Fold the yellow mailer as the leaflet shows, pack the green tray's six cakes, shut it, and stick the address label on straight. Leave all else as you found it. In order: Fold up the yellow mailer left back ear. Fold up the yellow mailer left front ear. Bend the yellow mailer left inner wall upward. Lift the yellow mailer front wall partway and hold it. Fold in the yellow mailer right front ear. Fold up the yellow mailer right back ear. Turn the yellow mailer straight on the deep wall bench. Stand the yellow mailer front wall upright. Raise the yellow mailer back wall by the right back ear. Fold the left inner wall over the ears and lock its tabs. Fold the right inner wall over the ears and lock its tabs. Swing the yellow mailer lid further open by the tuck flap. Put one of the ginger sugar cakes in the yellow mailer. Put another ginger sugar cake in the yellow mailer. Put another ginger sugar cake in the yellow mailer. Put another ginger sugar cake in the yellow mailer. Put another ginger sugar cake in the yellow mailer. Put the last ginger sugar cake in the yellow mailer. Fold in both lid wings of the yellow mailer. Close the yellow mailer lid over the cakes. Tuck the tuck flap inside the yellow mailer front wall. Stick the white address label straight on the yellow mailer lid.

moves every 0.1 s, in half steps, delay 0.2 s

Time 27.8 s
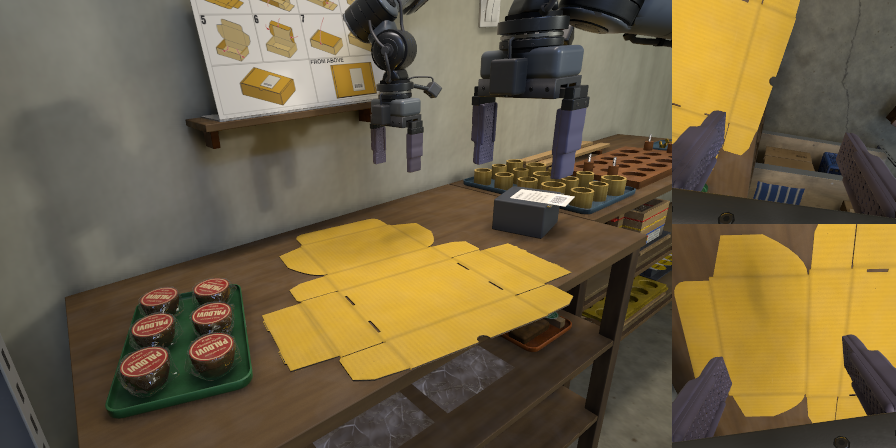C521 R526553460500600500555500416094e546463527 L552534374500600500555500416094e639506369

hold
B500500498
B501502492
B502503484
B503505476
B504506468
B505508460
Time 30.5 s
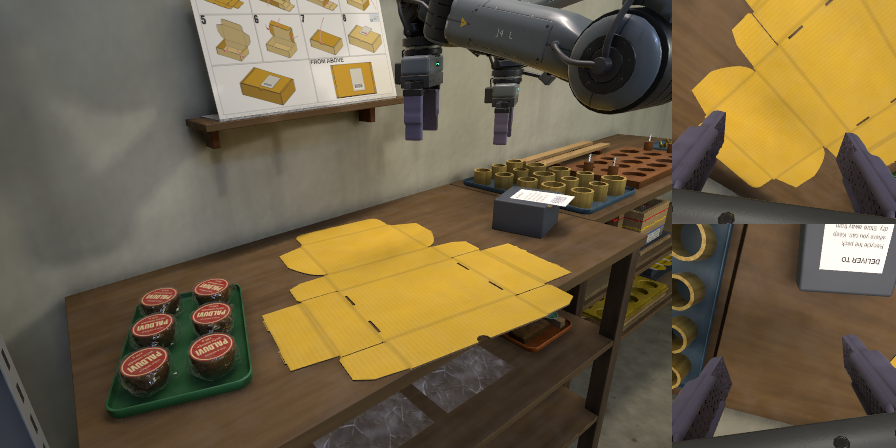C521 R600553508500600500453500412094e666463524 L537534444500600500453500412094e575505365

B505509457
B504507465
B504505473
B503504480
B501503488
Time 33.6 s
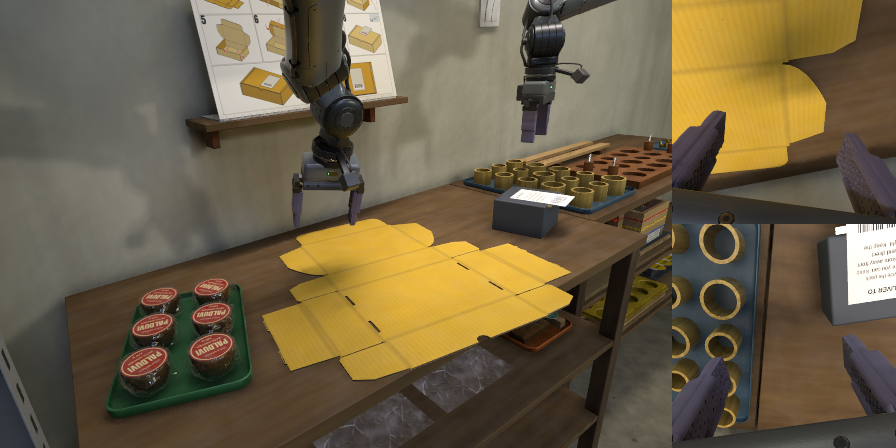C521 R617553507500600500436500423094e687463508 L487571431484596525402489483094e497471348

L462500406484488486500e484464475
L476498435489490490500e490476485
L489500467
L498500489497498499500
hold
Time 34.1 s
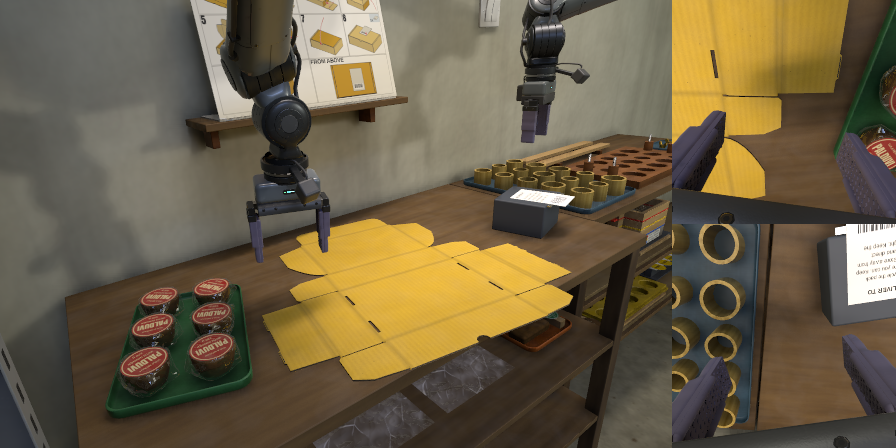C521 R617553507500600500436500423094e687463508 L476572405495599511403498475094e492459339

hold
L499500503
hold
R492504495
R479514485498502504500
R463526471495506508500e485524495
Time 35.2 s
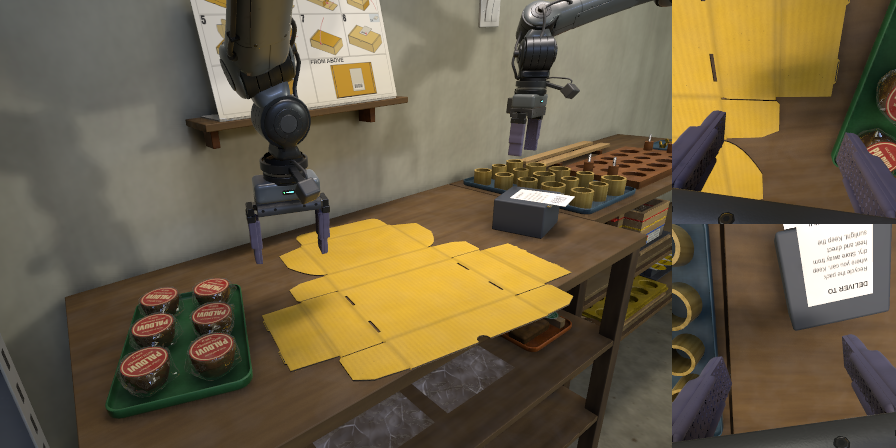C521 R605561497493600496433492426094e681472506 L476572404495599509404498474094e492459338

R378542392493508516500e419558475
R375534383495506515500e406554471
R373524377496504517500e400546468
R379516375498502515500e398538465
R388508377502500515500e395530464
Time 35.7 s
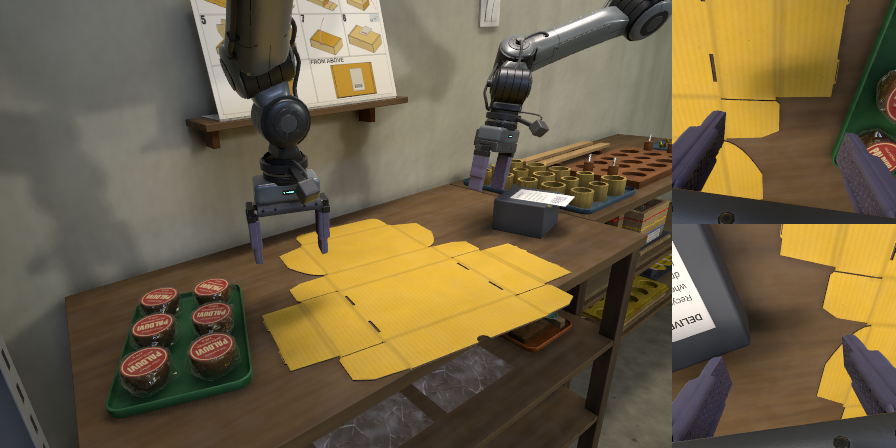C521 R574573469479597490429478433094e660488499 L476572404495599509404498474094e492459338

R396500383505500516500e395518464
R406492391507498515500e399510464
R419488404508496514500e407502464
R431486416508496514500e418496467
R445484431508496514500e429492469
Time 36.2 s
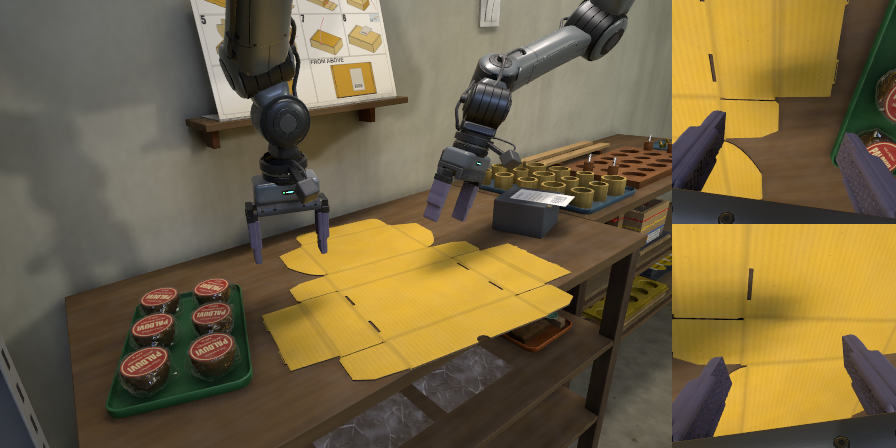C521 R544575436465594493433470432094e631495488 L476572404495599509404498474094e492459338

R456486445509498511500e442490475
R467488459508498509500e454492479
R475490471504498507500e470492486
R488494484502498503500 L500500500
R495498496501500502500
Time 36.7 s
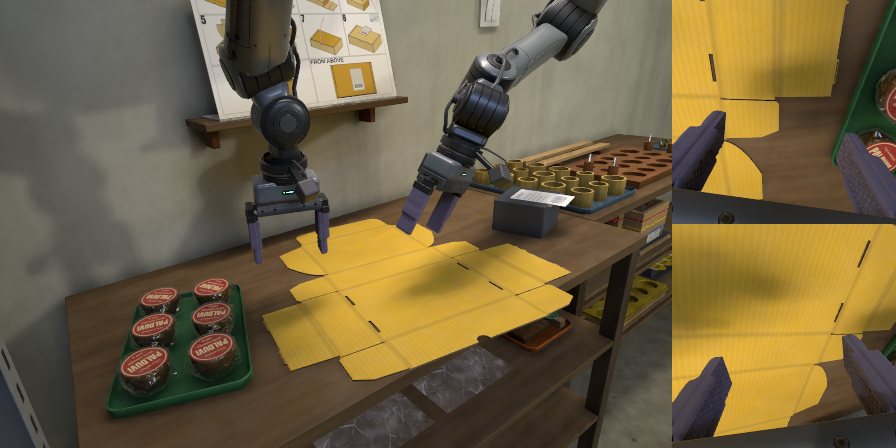C521 R530571418455590499438469428094e613493480 L476572404495599509404498474094e492459338

hold
hold
hold
R501536497500498500460 L483534518492502495460
R501574497500498500460 L467568535486502492460
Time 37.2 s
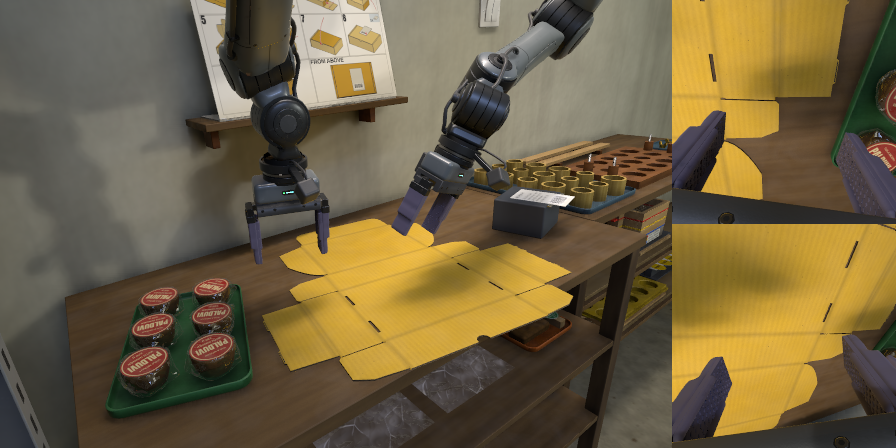C521 R528570416454589500439468428094e611493479 L476572404495599509404498474094e492459338

R501578502501500502460e484504475 L472576539487500494460
R503566501e487504475 L481568522488500496500e533536609
R501560497498500501460e490506473 L482564513491500496460e542532608
R502554499499500498460 L483548515494500499460e543526591
R501538502500500500460 L492522510497500502460
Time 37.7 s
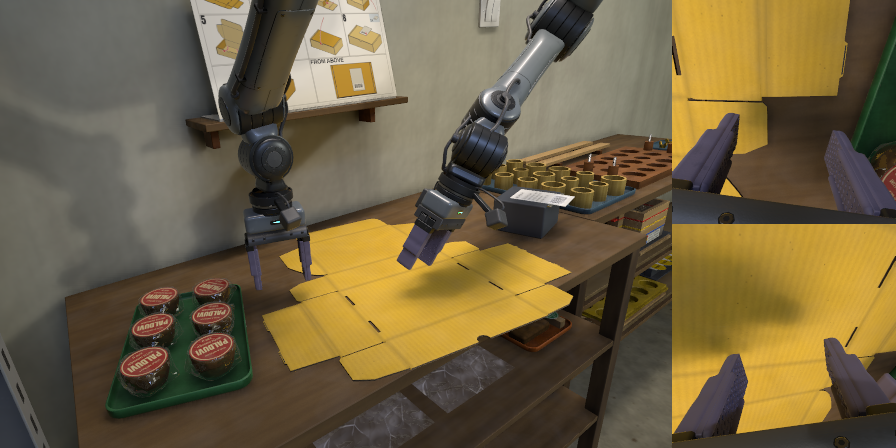C521 R528587416453588500440468427059e608494474 L470589410501600499403501475066e497468362

R501528497500500500463 L494504501499500503460
R499524498 L495500496500500500470
R499522498 L499500498500500500500
hold
L500500496
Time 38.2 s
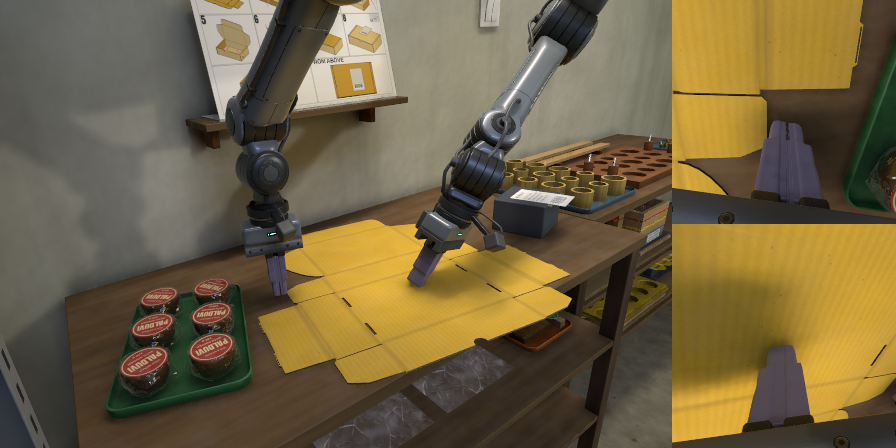C521 R528595416454589500439468427000e607495468 L468594412502600497403501475001e503472375

hold
hold
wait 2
L497498495
hold
hold
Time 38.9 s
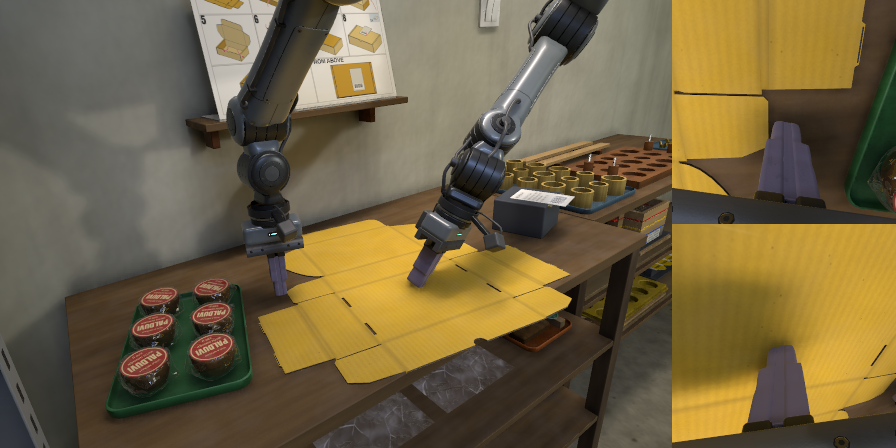C521 R528596416454589500439468427000e607495468 L468594412501600497403501475000e502472374

hold
L495500492
L491504489
L497516492
L511524503500502500500
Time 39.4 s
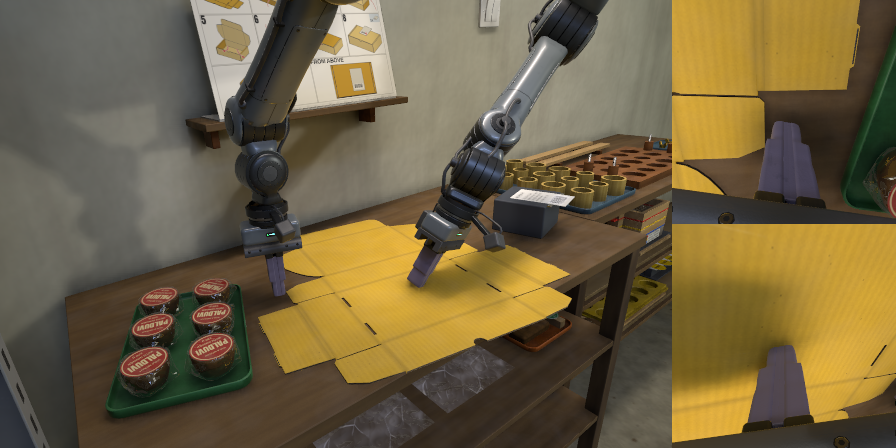C521 R528596416454589500439468427000e607495468 L467594411501600497403501475000e502472374

L519518507
L518506505
L514500503
L515500502502500499500
L515498502514500503500
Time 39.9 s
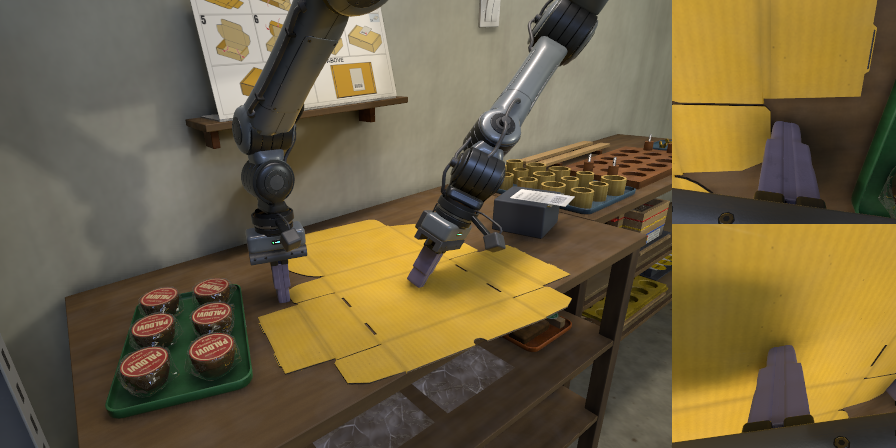C521 R528596416454589500439468427000e607495468 L469597412501600497403500475000e505474376

L514492503529500508500e462492387
L515486502535496511500
L518480503536488508500
L524474504530482503500
L527470505521482499500
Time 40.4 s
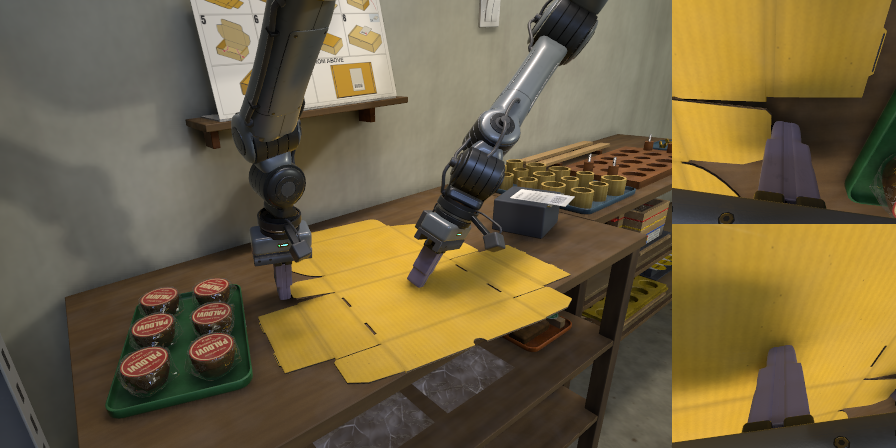C521 R528596416454589500439469427000e607495468 L470595412491598517404496471000e499473356

L533464508512490497500
L540462511
L551464518
L564470523
L576482528e498498504
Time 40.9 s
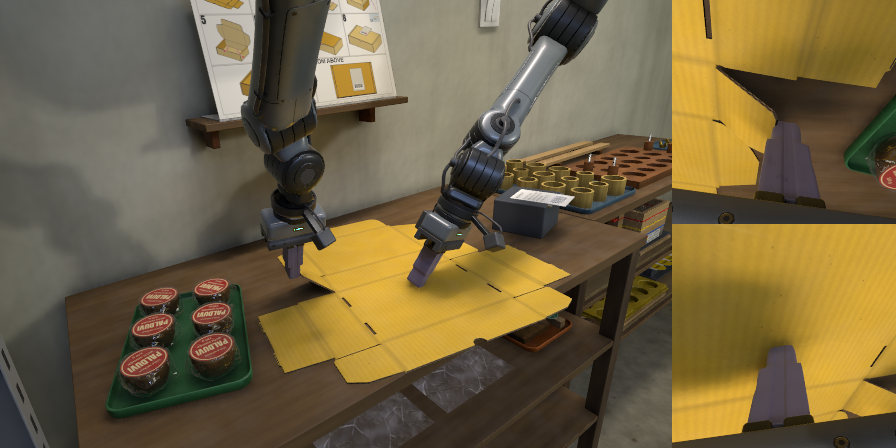C521 R528596416454589500439469427000e607495468 L474586414486595529408499460000e497469339

L571490526
L564506526
L564524526
L556540522
L542546514
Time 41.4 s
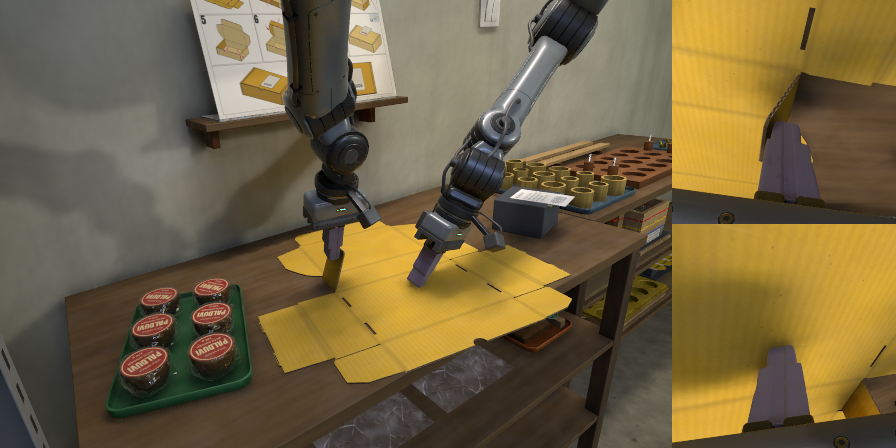C521 R528596416454589500439468427000e607495468 L492582422487595529408500461000e497470340

L526544507
L514536503
L506520501
L499502498
L487472491e484480489
